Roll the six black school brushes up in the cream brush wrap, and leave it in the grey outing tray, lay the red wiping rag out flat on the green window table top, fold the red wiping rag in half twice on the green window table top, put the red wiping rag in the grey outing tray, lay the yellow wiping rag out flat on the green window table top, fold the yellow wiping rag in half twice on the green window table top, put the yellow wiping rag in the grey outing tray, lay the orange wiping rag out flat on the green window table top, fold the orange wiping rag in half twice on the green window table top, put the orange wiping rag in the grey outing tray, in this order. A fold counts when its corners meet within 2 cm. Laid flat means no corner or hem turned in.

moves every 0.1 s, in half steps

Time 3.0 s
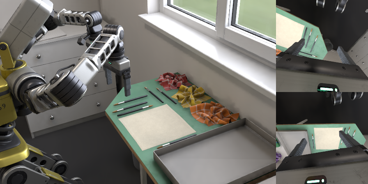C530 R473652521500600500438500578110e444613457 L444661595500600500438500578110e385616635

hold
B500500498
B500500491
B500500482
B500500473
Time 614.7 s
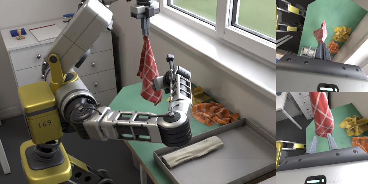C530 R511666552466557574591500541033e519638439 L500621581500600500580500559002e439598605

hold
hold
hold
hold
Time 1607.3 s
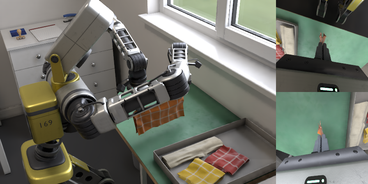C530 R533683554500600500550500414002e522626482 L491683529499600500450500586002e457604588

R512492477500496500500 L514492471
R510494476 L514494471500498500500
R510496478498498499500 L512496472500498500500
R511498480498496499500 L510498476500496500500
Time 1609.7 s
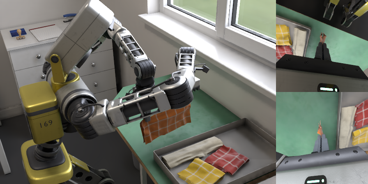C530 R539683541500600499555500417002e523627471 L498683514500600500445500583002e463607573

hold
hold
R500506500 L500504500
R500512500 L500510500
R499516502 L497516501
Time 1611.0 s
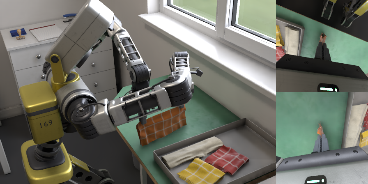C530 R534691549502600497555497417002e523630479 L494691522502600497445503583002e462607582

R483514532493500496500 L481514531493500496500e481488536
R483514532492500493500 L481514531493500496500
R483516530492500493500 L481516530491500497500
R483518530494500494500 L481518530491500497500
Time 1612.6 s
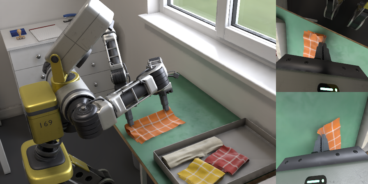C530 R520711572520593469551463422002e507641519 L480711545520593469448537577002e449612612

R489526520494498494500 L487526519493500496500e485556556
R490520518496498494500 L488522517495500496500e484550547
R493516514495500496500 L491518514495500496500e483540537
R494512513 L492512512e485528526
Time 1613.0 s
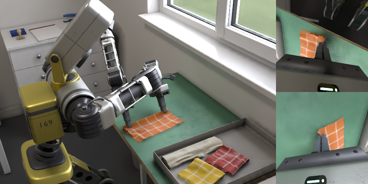C530 R518715575523591465550458424002e501646525 L478715548523591465450542576002e446622622

R495508509 L493506508e487520521
R498502506 L497502503
hold
L500500500
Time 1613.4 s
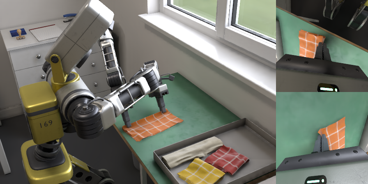C530 R517716577524591465550458425002e499647527 L477716549523591465450542575002e444625625

hold
R503500499500500500516 L500500500500500500516
R504498495 L503498497
R504496493500500500523 L505496491500500500526
R506494489 L508494488
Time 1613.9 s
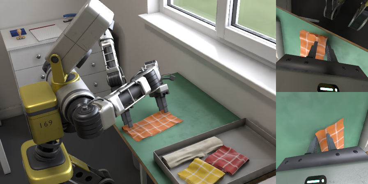C530 R518716575524591465550458425033e500647526 L478716548523591465450542575033e445625624

R506496489500500500507 L508494490500500500507
R508494490 L508494490
R504496493 L505496491
hold
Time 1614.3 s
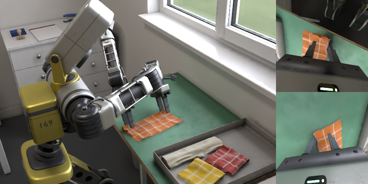C530 R519715574524591465550458425040e502645524 L479715546523591465450542576040e446624622

L500498500
R499496504501500503500 L498496506502500501500
R495492509503500503500 L495492509503500503500
R492490512504500501500 L492492512503500503500
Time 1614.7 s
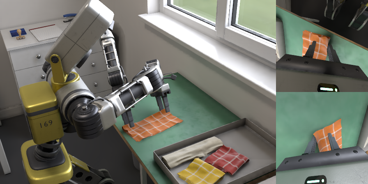C530 R519714574522591466551459424040e502645524 L478714547523591466450541576040e446623622

R492490512504500501500 L492492512503500503500
R492490512503500503500 L492490512504500501500
R492490512505500504500 L492490512506500502500
R492492512 L492490512505500504500
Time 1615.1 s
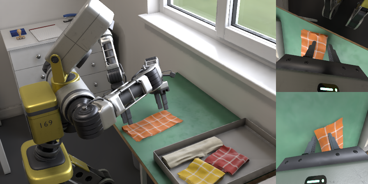C530 R517712577521593468551462423040e502644524 L477712550521592468449538577040e443620623

R494492513504500501500 L494490511503500503500
R492492512503500503500 L494492513503500503500
R492490510505500504500 L492492512504500501500e490484499
hold
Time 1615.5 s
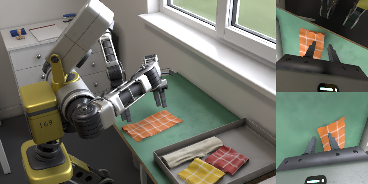C530 R515710579519594471552465422040e501643525 L475710552519594471448535578040e441617623

R499498502 L497498501502500501500
L500500500
hold
R501500498500502500500 L502498501502502501500
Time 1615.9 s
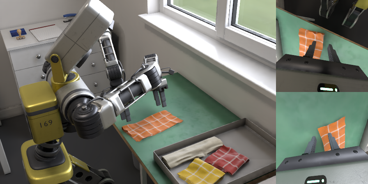C530 R515710580519594472552466422040e501643525 L475709553519594472448534578040e441617622

R506494487508510503500 L501492504509510503500
R513486475516518508503 L497486508516518508503
R517480468522524510500 L497484508520524509500
R515482469522526510500 L499484510522526510500
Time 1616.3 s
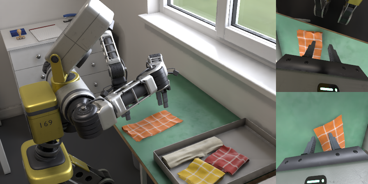C530 R518707575512597479544476413043e509639516 L475707554512597479456524587043e442613619

R512486470522524510500e544478433 L499486510522526510500
R512486470522524510500e538478431 L499488508522524510500
R512490470522524510500 L502490507522524510500
R512494472520526509503 L504494508520524509503
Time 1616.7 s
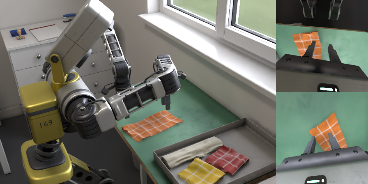C530 R520704569503600495528494404043e518635501 L474704556502600494472506596043e446611614

R510498472513528506500 L506498508513526505500
R508500469505528504500 L506500508504530499500
R507500467501530503500 L509502510501530496500
R504502463499530504504 L513502513499530497504e495506509
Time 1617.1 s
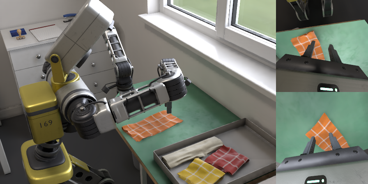C530 R522704563499600501507501400046e521634492 L476704558501600500493500600046e448612613

R500502462499530504500 L517502512499530497500
R498502461499530502500 L519502513499530497500
R498502463499530502500 L521502513501530498500
R495502465499530502504 L523502514501530496504
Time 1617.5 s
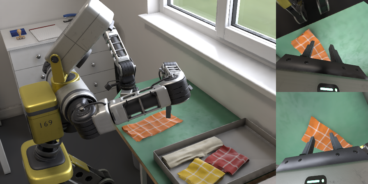C530 R522704555498600501485500401050e523633484 L480705560502600499515501599050e447614615

R492502468501532503500 L521502513499530496500
R491502471501532503500 L519502513499530497500
R491504478499530504500 L520502511501530498500
R489504483499528504500 L520504509501530498500
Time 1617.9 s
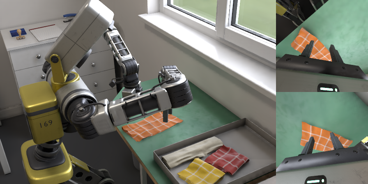C530 R520705548496600502463500407054e524632478 L484705563504600498537500593054e447617618

R487504489501526503500 L518504508499526497500
R487504494501524503500 L517506506499524497500
R487508494501522503500 L518508504499522497500e504508501
R487510494501520503500 L518508502499520497500e507508498
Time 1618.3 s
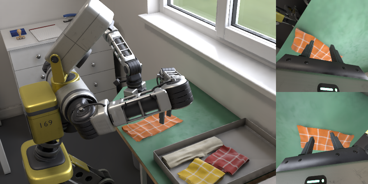C530 R517706547495600504446500416054e524631475 L488706564505600496554500584054e447620619

R487510494502520501500 L519510500499520497500e509510499
R487512495502520501500 L520512498499522497500
R486514497501520503500 L520514496498522499500
R486516497501522503500 L521514494498520499500
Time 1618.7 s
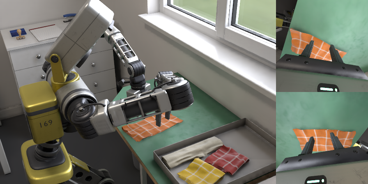C530 R515709546494600506434500425054e524632474 L492709564506600494566500575054e450623619

R486516497501522503500 L519516494499520497500
R486516497501520503500 L520516492499520497500
R485516499501520503500 L520516492499522497500
R487516502502520501500 L520516492499520497500
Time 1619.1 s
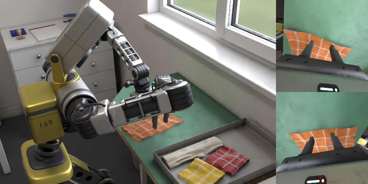C530 R512712545494600508423500436054e525633474 L496712563506600492577500564054e453627618

R491512501 L512512496499512497500
R497504501500504500500
R500500500 L500500500
hold
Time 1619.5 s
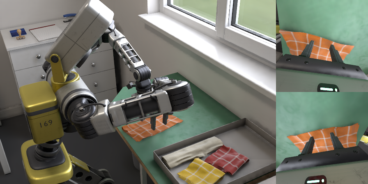C530 R511714545494599508420500440054e525633474 L498714562506599492580500560054e454628618

hold
hold
R502508501 L500508500
R502516501500498500500 L500516500500498500500
R500518500 L500518500
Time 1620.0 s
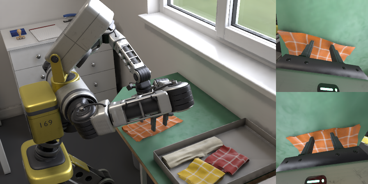C530 R511716545494599508420500440054e525634475 L498716562506599492580500560054e454629618

R500516500 L500516500
R500514500 L500514500
R500512500 L500514500
hold
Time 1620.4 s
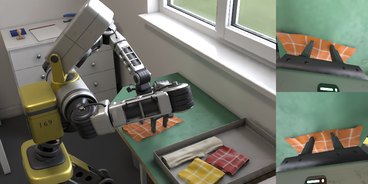C530 R511718545494599508420501440054e525635475 L498718562507599492580500560054e455630617

hold
hold
R500508500499500502494 L500508500500500500494
hold
R501508498500500500500
